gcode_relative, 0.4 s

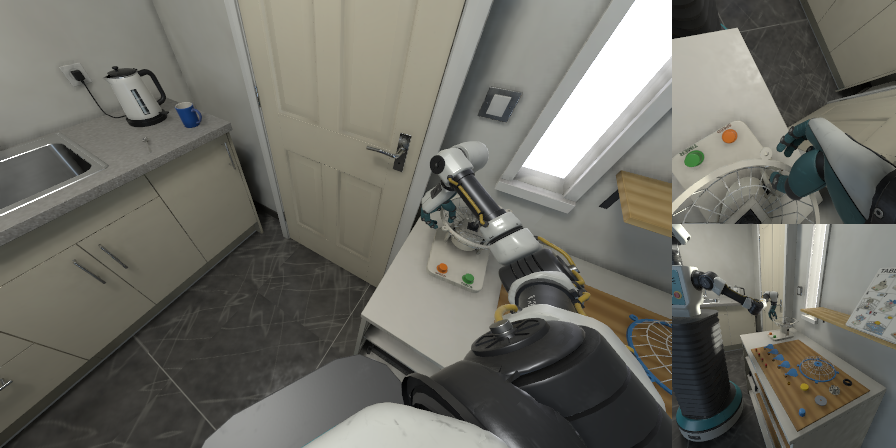R 379 -564 153, -26 -45 -86, 48 71 -51, 30, tips 15 24 124, 24 70 126, 7 69 125, -10 40 66, -22 38 58. Base. Head -26 47. Camera 71 -41 705, 60 -30 -74, -44 -90 0

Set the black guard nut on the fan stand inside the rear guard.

G91 G1 X2.3 Y3.8 Z37.9 A0.0 B0.0 C0.0 S30.0
M100 (little) 0.2 1.1 1.1
